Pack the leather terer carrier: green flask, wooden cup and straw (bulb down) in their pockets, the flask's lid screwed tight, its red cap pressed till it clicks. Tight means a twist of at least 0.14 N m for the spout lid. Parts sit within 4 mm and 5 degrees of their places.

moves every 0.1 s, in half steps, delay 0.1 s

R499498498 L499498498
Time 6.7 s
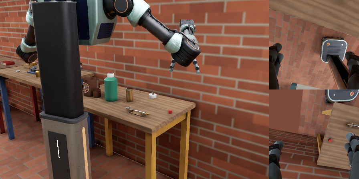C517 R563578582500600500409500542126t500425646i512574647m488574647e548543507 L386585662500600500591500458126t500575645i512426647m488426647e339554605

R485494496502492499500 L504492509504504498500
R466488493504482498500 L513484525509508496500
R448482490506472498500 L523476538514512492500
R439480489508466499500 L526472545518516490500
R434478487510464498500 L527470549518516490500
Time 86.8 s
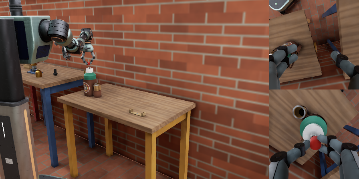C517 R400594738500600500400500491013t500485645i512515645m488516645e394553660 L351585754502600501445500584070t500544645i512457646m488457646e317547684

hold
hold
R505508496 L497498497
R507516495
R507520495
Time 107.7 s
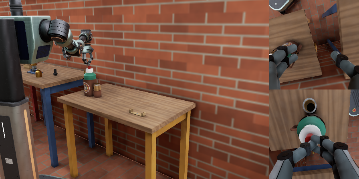C517 R400596736500600500430500428000t500496644i512501645m488501645e393556658 L352585754501600501446500584070t500544645i512457646m488457646e317547684

R498522496t500499500i500501500m500501500
R500524496t500504498i500495498m500495498
R501528497t500511494i500488494m500488494
R501532497t500516491i500485492m500484492
R500536496i500484492m500483492
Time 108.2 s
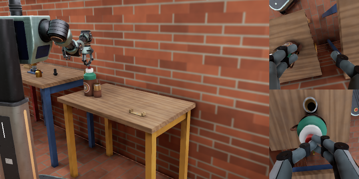C517 R400598736500600501430501428000t500497642i512503646m488503646e393556658 L352584753502600501446500584070t500544645i512457646m488457646e317547684

R500538496
R500538496t500512494
R503532497497500499500t500507498i500487494m500487494
Rt500504500i500491496m500490496
R503534497t500500502i500494498m500493498
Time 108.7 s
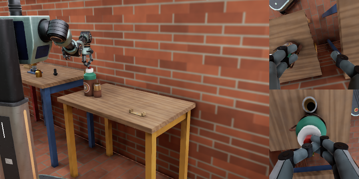C517 R399599736501600501430501428000t500503639i512501645m488501645e393557658 L352584753502600501446500584070t500544645i512457646m488457646e317546684

Rt500496504i500497499m500496499
Rt500495504i500497499m500497499
R503532497i500497499
R503512497
R503486497
R514460503t500490505i500502500m500501500
R527440506t500481505i500513501m500513501
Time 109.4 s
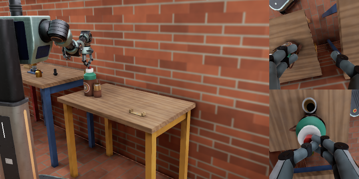C517 R400597737500600500430500428000t500500641i512503646m488503646e393556658 L352585754501600501446500584070t500544645i512457646m488457646e317546684

R547444508501500502500t500471504i500519500m500526500
R564464512499500503500i500524500m500523500
R531472511t500483500i500519500m500518500
R472474501t500492500
R440478493
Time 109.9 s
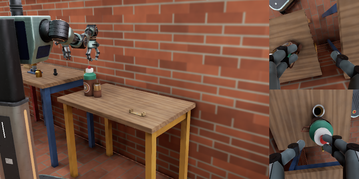C517 R409586740499600499430498428040t500471645i512527646m488528647e401544662 L353585754501600501446500584070t500544645i512457646m488457646e317547684

R439480489i500502500
R463488490
R486494493
hold
hold
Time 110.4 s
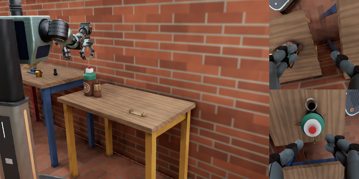C517 R399583739499600499430499428045t500469646i512530646m488530647e394546662 L352585754502600501446500584070t500544645i512457646m488457646e317547684

R498498496
hold
hold
hold
hold
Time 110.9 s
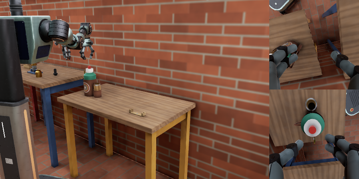C517 R399583739499600499430499428045t500469646i512530646m488530647e394546662 L352585754502600501446500584070t500544645i512457646m488457646e317547684

hold
hold
hold
hold
hold
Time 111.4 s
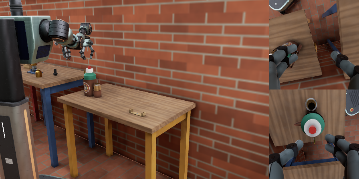C517 R399583739499600499430499428045t500469646i512530646m488530647e394546662 L352585754501600501446500584070t500544645i512457646m488457646e317547684

hold
hold
hold
hold
hold
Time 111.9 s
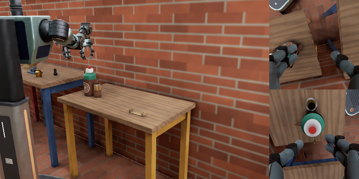C517 R399583739499600499430499428045t500469646i512530646m488530647e394546662 L352585754501600501446500584070t500544645i512457646m488457646e317547684

done
